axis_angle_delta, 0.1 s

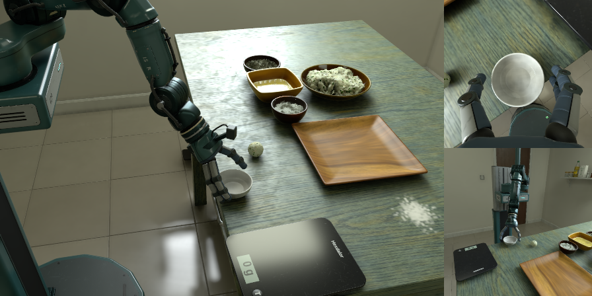R 516 -173 35, 52 -35 -78, -55 -84 0, 101, tips 0 -58 122, 10 57 123, -10 57 123. Camera 358 -861 648, 15 79 -60, 98 -19 0

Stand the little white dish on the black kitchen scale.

position: 0.1 -0.1 -0.7; gripper: 10.1; thumb: 0.0 0.0 0.0; index: 0.0 0.0 0.0; middle: 0.0 0.0 0.0
